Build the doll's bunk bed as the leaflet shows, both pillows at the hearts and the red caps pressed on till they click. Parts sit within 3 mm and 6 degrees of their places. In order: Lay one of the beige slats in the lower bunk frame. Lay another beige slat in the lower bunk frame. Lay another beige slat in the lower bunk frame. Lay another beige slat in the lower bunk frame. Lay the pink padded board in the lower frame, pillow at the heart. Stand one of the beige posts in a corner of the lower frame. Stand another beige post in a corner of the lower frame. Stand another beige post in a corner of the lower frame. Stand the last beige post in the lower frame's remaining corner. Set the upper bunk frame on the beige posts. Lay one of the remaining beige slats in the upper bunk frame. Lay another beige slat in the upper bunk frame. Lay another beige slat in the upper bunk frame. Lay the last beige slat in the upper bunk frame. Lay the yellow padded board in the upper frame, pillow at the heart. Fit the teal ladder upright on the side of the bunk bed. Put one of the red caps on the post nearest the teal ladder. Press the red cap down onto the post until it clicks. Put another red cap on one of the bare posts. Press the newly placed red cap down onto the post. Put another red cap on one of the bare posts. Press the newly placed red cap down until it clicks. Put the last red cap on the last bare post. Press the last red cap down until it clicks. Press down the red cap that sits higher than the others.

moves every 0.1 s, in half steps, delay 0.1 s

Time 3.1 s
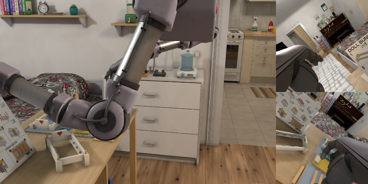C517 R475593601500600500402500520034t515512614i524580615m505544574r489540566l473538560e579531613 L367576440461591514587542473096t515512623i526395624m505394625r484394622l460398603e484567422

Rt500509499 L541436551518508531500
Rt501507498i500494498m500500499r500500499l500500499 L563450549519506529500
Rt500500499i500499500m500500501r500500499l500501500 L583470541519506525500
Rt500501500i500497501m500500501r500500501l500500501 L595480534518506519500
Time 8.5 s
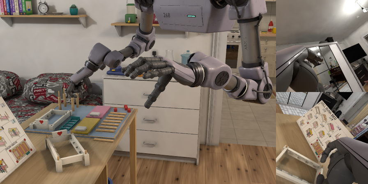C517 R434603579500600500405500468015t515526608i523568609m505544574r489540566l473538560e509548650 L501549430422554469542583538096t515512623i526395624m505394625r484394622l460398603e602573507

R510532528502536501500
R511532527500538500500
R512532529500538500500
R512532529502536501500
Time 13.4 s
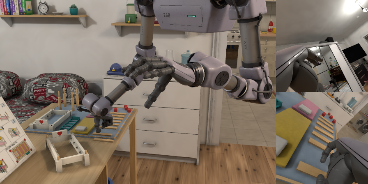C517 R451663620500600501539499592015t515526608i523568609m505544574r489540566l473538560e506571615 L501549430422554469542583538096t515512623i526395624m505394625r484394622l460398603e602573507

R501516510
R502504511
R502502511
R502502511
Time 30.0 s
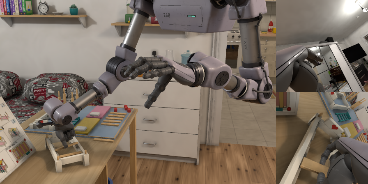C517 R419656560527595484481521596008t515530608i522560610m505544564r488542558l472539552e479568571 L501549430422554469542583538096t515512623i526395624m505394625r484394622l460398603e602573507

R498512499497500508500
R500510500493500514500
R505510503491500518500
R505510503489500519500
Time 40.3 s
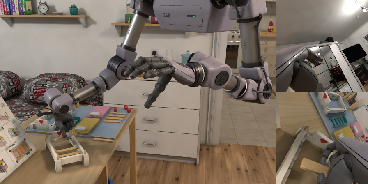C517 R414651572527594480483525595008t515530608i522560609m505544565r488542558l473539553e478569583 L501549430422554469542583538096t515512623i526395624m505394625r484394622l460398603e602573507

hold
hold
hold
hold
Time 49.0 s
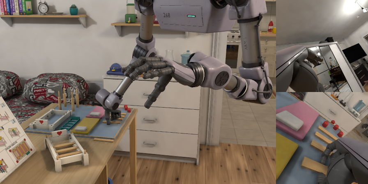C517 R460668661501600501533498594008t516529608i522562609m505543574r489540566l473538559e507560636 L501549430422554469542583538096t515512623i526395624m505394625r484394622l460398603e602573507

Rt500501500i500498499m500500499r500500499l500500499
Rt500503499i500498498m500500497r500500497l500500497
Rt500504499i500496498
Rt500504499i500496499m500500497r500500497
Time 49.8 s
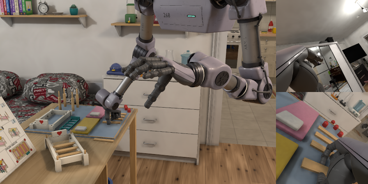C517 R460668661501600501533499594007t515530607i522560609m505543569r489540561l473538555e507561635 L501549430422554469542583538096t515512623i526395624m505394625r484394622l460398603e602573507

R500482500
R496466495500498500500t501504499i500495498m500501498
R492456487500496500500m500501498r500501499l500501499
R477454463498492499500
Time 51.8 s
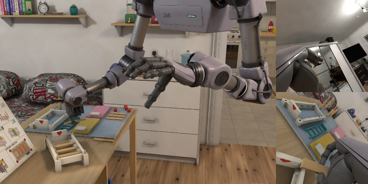C517 R420640593515599496490506599007t515530608i522560609m505544564r488542558l472540552e489571601 L501549430422554469542583538096t515512623i526395624m505394625r484394622l460398603e602573507

R461550436497488498500
R470552451498490499500
R480542465500492500500
R491524482
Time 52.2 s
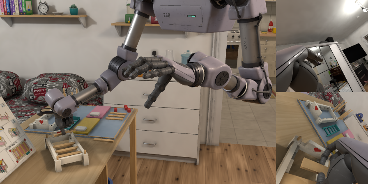C517 R412649579518598496481508598007t515530608i522560609m505544564r488542558l472540552e480569583 L501549430422554469542583538096t515512623i526395624m505394625r484394622l460398603e602573507

hold
hold
hold
R499508502502502501500
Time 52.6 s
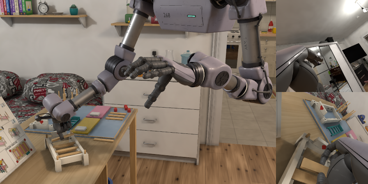C517 R411652576518598496479508598007t515530608i522560609m505544564r488542558l472540552e477568579 L501549430422554469542583538096t515512623i526395624m505394625r484394622l460398603e602573507

R499516502505502503500
R497516501
R497514498
R496510499
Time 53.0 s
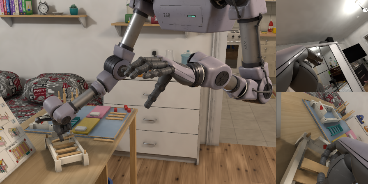C517 R410654577517599498480505598007t515530608i522560610m505544564r488542558l472540552e476568577 L501549430422554469542583538096t515512623i526395624m505394625r484394622l460398603e602573507

R497508498
R500508500499500504500
R500508500495498511500
R502510501492498516500
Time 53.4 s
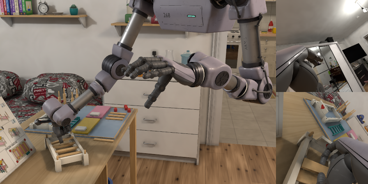C517 R410656576516599498480505598007t515530608i522560610m505544564r488542558l472540552e475567575 L501549430422554469542583538096t515512623i526395624m505394625r484394622l460398603e602573507

R503510502491500518500
R504508501494500513500
R503506499
R500502500499500502500
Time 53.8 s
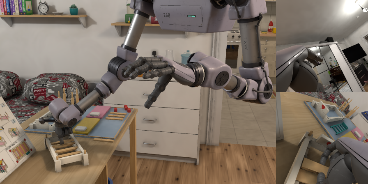C517 R410658577505600493479508597007t515530608i522560610m505544564r488542558l472540552e481570580 L501549430422554469542583538096t515512623i526395624m505394625r484394622l460398603e602573507

hold
hold
hold
Rt501503499i500497498
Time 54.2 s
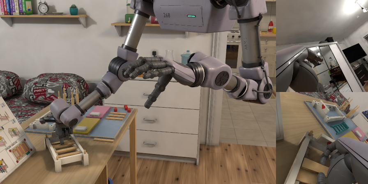C517 R410658576505600492479509597007t515530608i522560610m505544564r488542558l472540552e481570580 L501549430422554469542583538096t515512623i526395624m505394625r484394622l460398603e602573507

Rt500501500i500499500
Rt500499500i500501500
hold
Rt500499500i500501500
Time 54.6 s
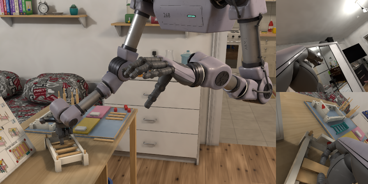C517 R410658577505600492479509597009t515529608i522561610m505544564r488542558l472540552e481570580 L501549430422554469542583538096t515512623i526395624m505394625r484394622l460398603e602573507

Rt500499500i500501500
Rt500496500i500503500
Rt500495500i500506500m500499503r500499502l500499502
Rt500497500m500499506r500499505l500499504
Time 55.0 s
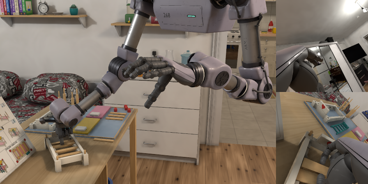C517 R410658577505600492479509597014t515525608i522564610m505544565r488542558l472539553e481570580 L501549430422554469542583538096t515512623i526395624m505394625r484394622l460398603e602573507

Rt500500501m500500506r500499506l500498505
Rm500500506r500499506l500499504
Rt500501500m500500504l500499503
Rm500500503
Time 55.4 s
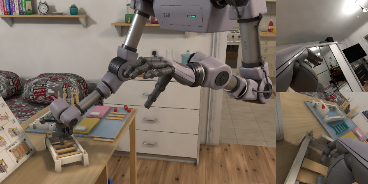C517 R410658577505600492479509597016t515525609i523567610m505543572r489540564l473538558e481570580 L501549430422554469542583538096t515512623i526395624m505394625r484394622l460398603e602573507

Rr500500501
Rl500500501
R500498500
R500484500
R499466502
R499448502
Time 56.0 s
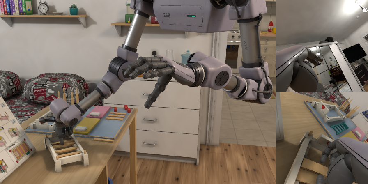C517 R410657576505600492479509597016t515525608i523568610m505544574r489540566l473537560e482570581 L501549430422554469542583538096t515512623i526395624m505394625r484394622l460398603e602573507

R499440502
R500444500
R500456500
R500474500
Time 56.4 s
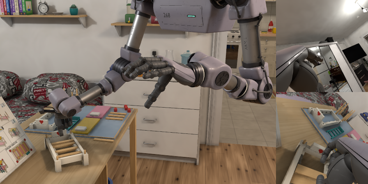C517 R410646577504600492479509597016t515525608i523568610m505544574r489540566l473537560e485572587 L501549430422554469542583538096t515512623i526395624m505394625r484394622l460398603e602573507

hold
hold
hold
hold
Rt500498504i500504505m500500504
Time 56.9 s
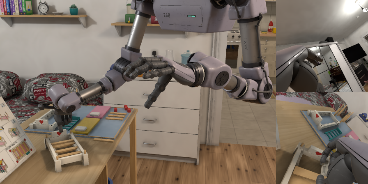C517 R410643577505600492479509597016t515525608i523568610m505544574r489540566l473537560e486572588 L501549430422554469542583538096t515512623i526395624m505394625r484394622l460398603e602573507

Rt500488513i501516514m500505523
Rt500476516i502529515m500528544
Rt500469511i502529509m500552545
Rt500476503i502521500m500552527
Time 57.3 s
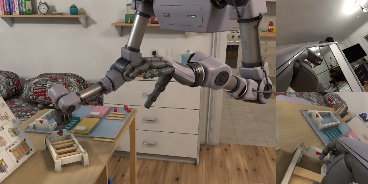C517 R410643577505600492479509597064t515503625i525596626m505567618r489540566l473537560e486572588 L501549430422554469542583538096t515512623i526395624m505394625r484394622l460398603e602573507

Rm500538508
Rt500494498m500518500
hold
hold
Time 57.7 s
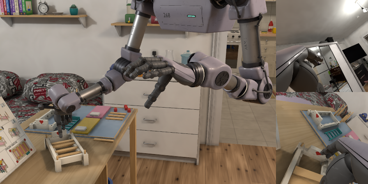C517 R410643577505600492479509597096t515489623i525601626m505606625r489540566l473537560e486572588 L501549430422554469542583538096t515512623i526395624m505394625r484394622l460398603e602573507

R500500500499490502500t500507501i500500499m500497500
R501502498499480502500t500511502i500497500m500493500
R502504497500472500500t500513501i499494499m500490500
R502502494501468503500t500512501i500495499m500489500
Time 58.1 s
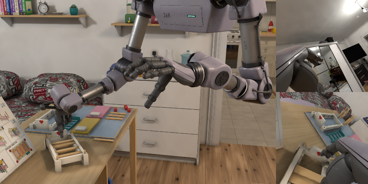C517 R410643576505600493467509594085t515498625i525596627m505599625r489540566l473537560e488572589 L501549430422554469542583538096t515512623i526395624m505394625r484394622l460398603e602573507

R502502497501464503500t500511500i500496498m500489500
R504504498501464503500t500505500i500495499m500489500
R502502497501464503500t500505500i499493500m500490500
R501502496499464504500t500504500i500495500m500495500
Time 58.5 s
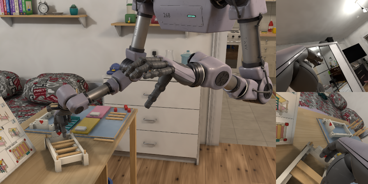C517 R410644576505600494444507582065t515508625i524589625m505586625r489540566l473537560e494573593 L501549430422554469542583538096t515512623i526395624m505394625r484394622l460398603e602573507

R502502497499464502500i500495500m500497500
R504504498499464502500i500496500
R502502497501466503500t500503500i500498500m500497500
R502502497499464504500t501511499i500495500m500493499r500500498l500500498
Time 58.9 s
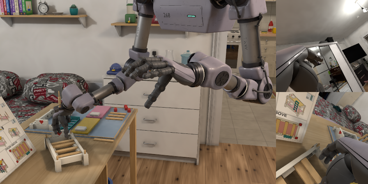C517 R411644575505600495427507568057t515511625i524584626m505583625r489540566l473537560e497574596 L501549430422554469542583538096t515512623i526395624m505394625r484394622l460398603e602573507

R502502497501464503500t500501500i500499500m500499500r500500501l500501500
R502504497501464503500t500497500m500502500r500500501l500500501
R503504495499464502500r500500501l500500501
R503504495499464502500
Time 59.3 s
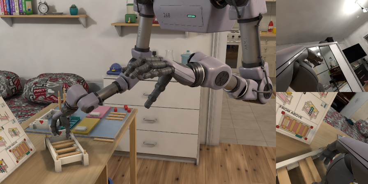C517 R411645574504600497412505547054t515513625i524582626m505581625r489540566l473538560e501574601 L501549430422554469542583538096t515512623i526395624m505394625r484394622l460398603e602573507

R502502497501464503500
R502502497499464504500
R504502498498466503500
R504502498499464502500
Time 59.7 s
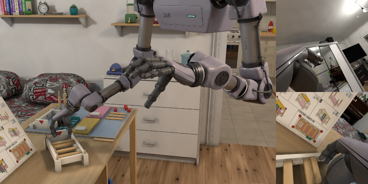C517 R412646573503600498402503520056t515511625i524582626m505582625r489540566l473538560e504573607 L501549430422554469542583538096t515512623i526395624m505394625r484394622l460398603e602573507

R502502497501464503500
R501504496501464503500
R503504495499464502500
R502502497499464502500
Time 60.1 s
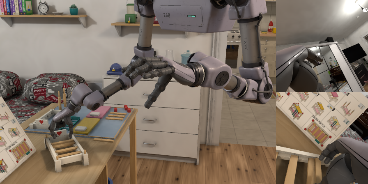C517 R412646572502600499400502493056t515511625i524582626m505582625r489540566l473538560e504571612 L501549430422554469542583538096t515512623i526395624m505394625r484394622l460398603e602573507

R502502497499464502500
R502502497501466503500
R503502495501466503500
R504504498499464502500
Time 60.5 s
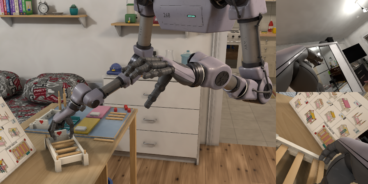C517 R413647572500600499404500471056t515511625i524582626m505582625r489540566l473538560e503570615 L501549430422554469542583538096t515512623i526395624m505394625r484394622l460398603e602573507

R501502498499464502500
R502502497499468502500
R502500497499472502500
R502502497500480500500
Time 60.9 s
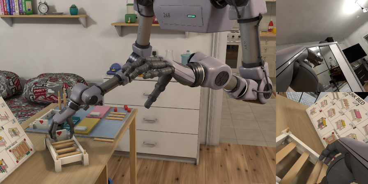C517 R413647571499600499414499449056t515511625i524582626m505582625r489540566l473538560e501569618 L501549430422554469542583538096t515512623i526395624m505394625r484394622l460398603e602573507

R500500500500488500500
hold
R500500500
hold
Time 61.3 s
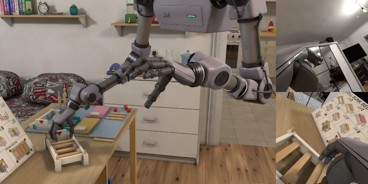C517 R413647571499600499418498443056t515511625i524582626m505582625r489540566l473538560e500568620 L501549430422554469542583538096t515512623i526395624m505394625r484394622l460398603e602573507

hold
hold
R499520502502500501500
R499536502
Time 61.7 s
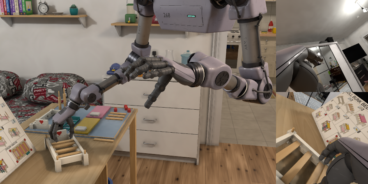C517 R413648571499600499418498443056t515511625i524582626m505582625r489540566l473538560e500568620 L501549430422554469542583538096t515512623i526395624m505394625r484394622l460398603e602573507

R499534502
R497522505
R494510513
R491502518
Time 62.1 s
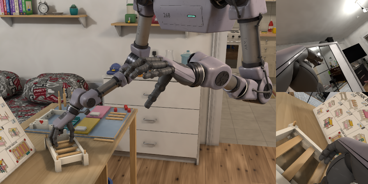C517 R413654572499600499418498443056t515511625i524582626m505582625r489540566l473538560e499569616 L501549430422554469542583538096t515512623i526395624m505394625r484394622l460398603e602573507

R490500522
R490500522
R491502521
R491502518
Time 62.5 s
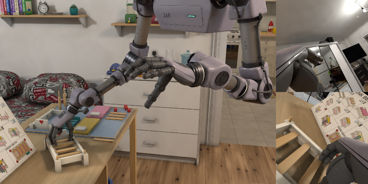C517 R411654576498600499418498443056t515511625i524582626m505582625r489540566l473538560e497568618 L501549430422554469542583538096t515512623i526395624m505394625r484394622l460398603e602573507

R493502514
R492502512
R495506511
R496506509
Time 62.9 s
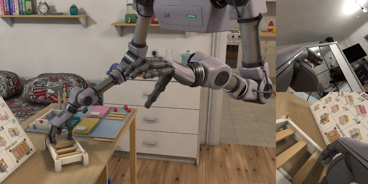C517 R409655579498600500418498443056t515511625i524582626m505582625r489540566l473538560e495567620 L501549430422554469542583538096t515512623i526395624m505394625r484394622l460398603e602573507

hold
R499500502
R502498497t499500500
R503496492
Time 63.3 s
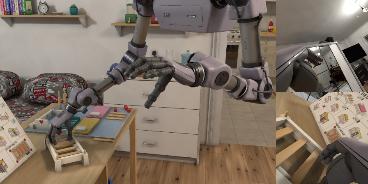C517 R409655580498600499418498443056t516511625i524582626m505582625r489540566l473538560e495567620 L501549430422554469542583538096t515512623i526395624m505394625r484394622l460398603e602573507

R506492492
R503486492
R502470497
R500458500
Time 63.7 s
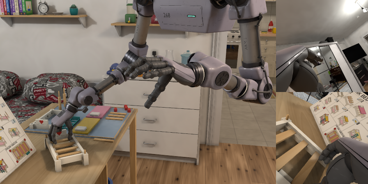C517 R409652578498600500418498443056t515511625i524582626m505582625r489540566l473538560e496567621 L501549430422554469542583538096t515512623i526395624m505394625r484394622l460398603e602573507

R500468500
R500488500
hold
hold
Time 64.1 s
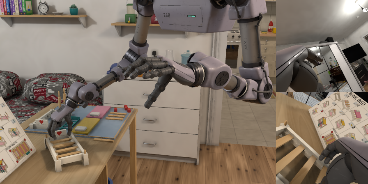C517 R410647578498600500418498443056t515511625i524582626m505582625r489540566l473538560e497566624 L501549430422554469542583538096t515512623i526395624m505394625r484394622l460398603e602573507

R504498508500492500500t500498500i500502500m500502500
R507494514500482500500t500495500i501505500m500505500
R512492522500472500500t500494500i501506500m500506500
R515490524500466500500m500504500
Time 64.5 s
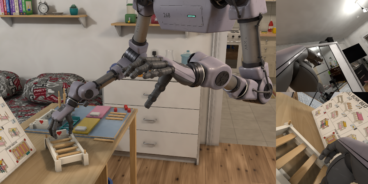C517 R411647581498600500425498434064t515507625i524587626m505587625r489540566l473538560e495563629 L501549430422554469542583538096t515512623i526395624m505394625r484394622l460398603e602573507

R517488526501464498500
R518488527501464498500
R517490526500464500500
R517492526498462499500
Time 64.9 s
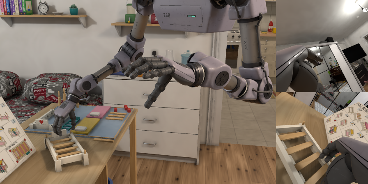C517 R414644586498600500444499417068t515505625i524589626m505588625r489540566l473538560e491556638 L501549430422554469542583538096t515512623i526395624m505394625r484394622l460398603e602573507

R517494526499462497500
R517496526501464498500
R517498526501464498500
R517500526500464500500
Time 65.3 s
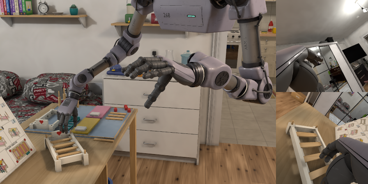C517 R418644591499600500468500405068t515505625i524589626m505588625r489540566l473538560e485550643 L501549430422554469542583538096t515512623i526395624m505394625r484394622l460398603e602573507

R515502524498466499500
R517506526499466497500
R515506524501466498500
R514506522500466500500
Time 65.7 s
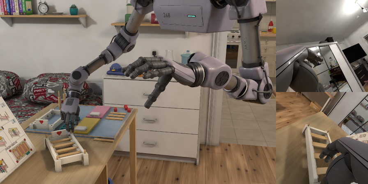C517 R421644596499600499492499400068t515505625i524589626m505588625r489540566l473538560e481548644 L501549430422554469542583538096t515512623i526395624m505394625r484394622l460398603e602573507

R516508523500466500500
R514508522501470498500
R512504518501476498500
R510504514500480500500
